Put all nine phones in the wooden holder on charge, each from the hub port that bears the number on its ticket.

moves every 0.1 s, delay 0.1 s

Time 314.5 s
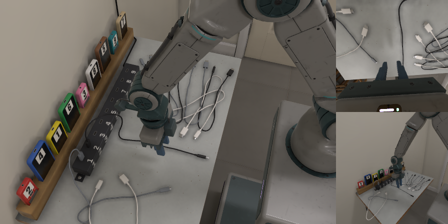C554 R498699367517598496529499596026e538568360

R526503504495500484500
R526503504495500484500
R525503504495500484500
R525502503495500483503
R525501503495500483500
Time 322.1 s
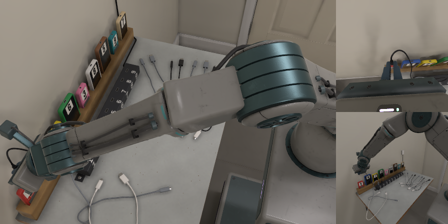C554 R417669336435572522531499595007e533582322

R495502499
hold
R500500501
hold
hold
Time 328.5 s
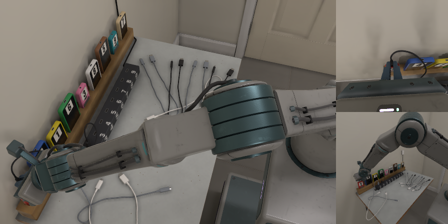C554 R414685336432571522530499595007e525594317

R502505502
R502504502
R501504501
R501505500
hold
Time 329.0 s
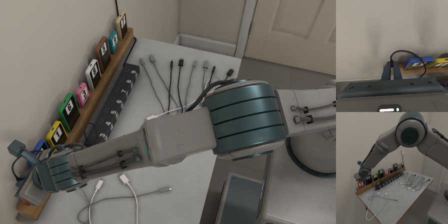C554 R414685336432570522530499595007e525594317

R500504499
hold
R499505499
R499505499
R498505499
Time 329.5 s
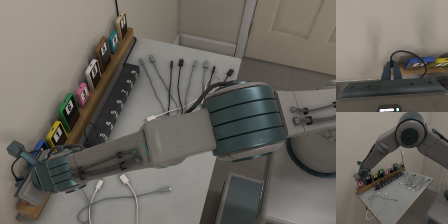C554 R414685336432570522530499595007e525594316

hold
R500504501
R500505501500500499500
R499505501
R499505502
R500505503
R501504503
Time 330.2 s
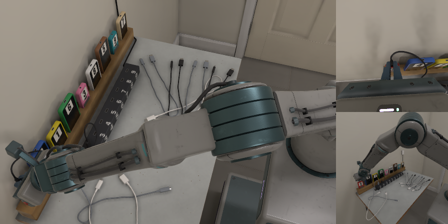C554 R413685336433571522530499595007e525595317

R501504503
R501505504
R502505503
hold
R503505502
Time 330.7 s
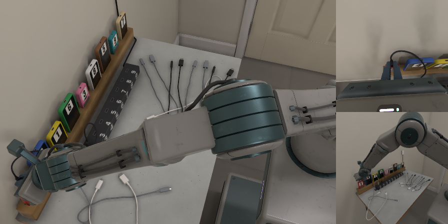C554 R413685337432570521530499595007e525594317

R503504502
hold
R502505502
R503505501
R502505500
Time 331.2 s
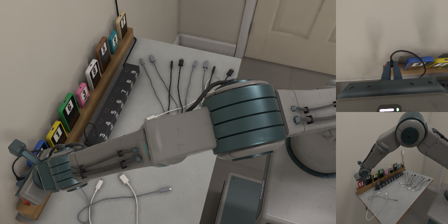C554 R414685337432570522530499595007e526594317

R502505500
R502505499
R501505498
R501505497
R500505497
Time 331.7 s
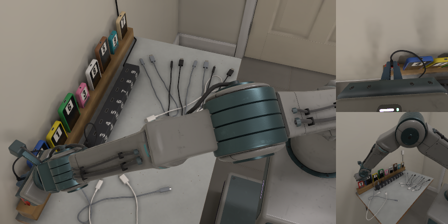C554 R414685336432570522530499595007e526594316

R500505497
R500505497
R499505497
R498505497
hold
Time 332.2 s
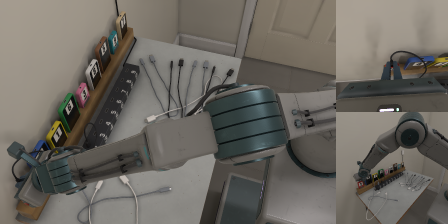C554 R414685336433570523531499595007e526595315

R498505498
R498505498
R498505498
R498505500
hold
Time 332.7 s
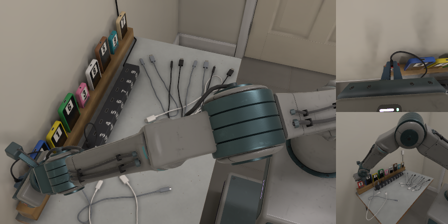C554 R413685336433571523531498595007e525595316

R498505500
R498505502
R499504503
R499505503
R499505504
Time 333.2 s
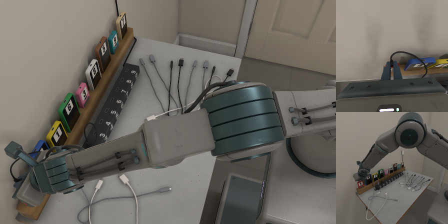C554 R413685336433571522530499595007e525595317

R500505505
R501504507
R501505506
R501505505
R502505504
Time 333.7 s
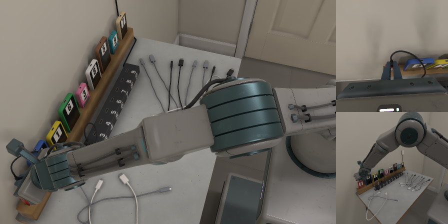C554 R413685337432571521530500596007e525594318

hold
R503505503
R504505502
R504505501
R504505501
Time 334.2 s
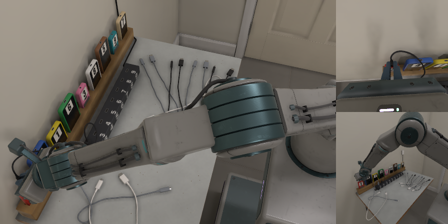C554 R414685337432570521530500596007e525594317

R503505500
R502505500
R502505499
R503505497
R502505495
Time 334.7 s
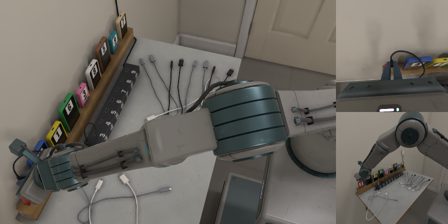C554 R414685337432570522530499595007e526594316

R502505495
R501505496
R500505495
R500505495
R500505496
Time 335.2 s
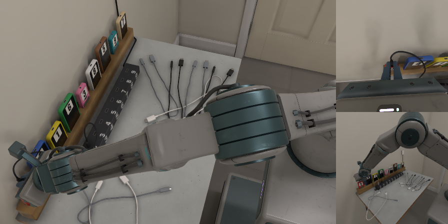C554 R414685336432570523531499595007e526595315

hold
R500503499
R500504499
R500504500
R500505500
R500506499
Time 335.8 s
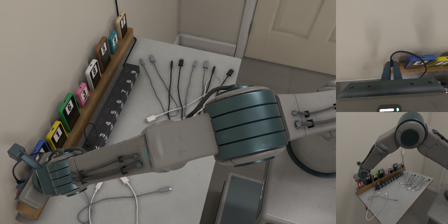C554 R414686335433571522530499595007e526595315

R500506499
R500506499
hold
R501507500
hold
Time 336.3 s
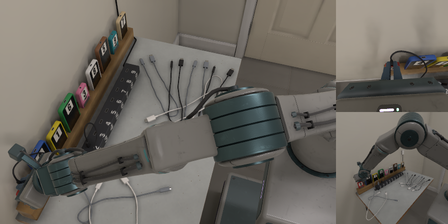C554 R414686335432570522530499595007e526595315

R500507499
R500506500
hold
R501506500
R500506499
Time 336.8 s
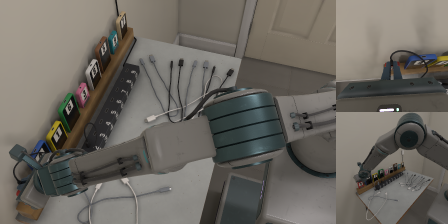C554 R414687335433570522530499595007e525596315

R500507499
hold
R500501500500500500500
hold
hold
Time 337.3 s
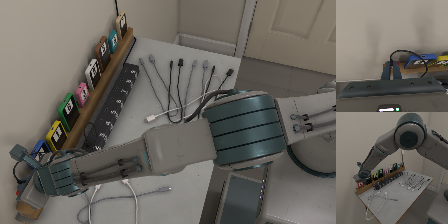C554 R414687335432570523531499595007e526596314

hold
hold
R500500500
R500499500
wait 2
R499498501
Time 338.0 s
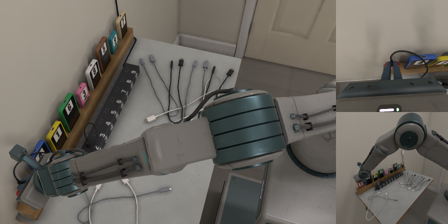C554 R414687335432570522531499595007e526596314

hold
R500499500
hold
hold
hold
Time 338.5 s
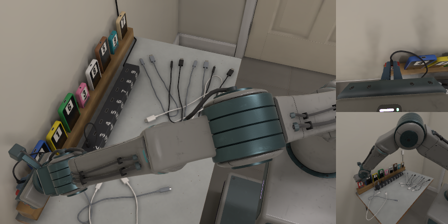C554 R414687335432570522530499595007e525596315

R500501500
R500502501
hold
R500502501
hold
hold
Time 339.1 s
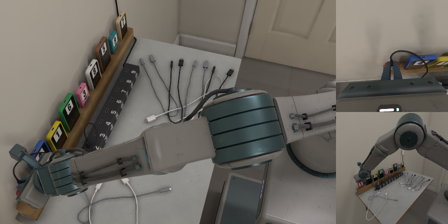C554 R414687336432570522530499595007e525596315

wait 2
R500501501500500499514
R500501501500500499511
hold
R500500499
hold
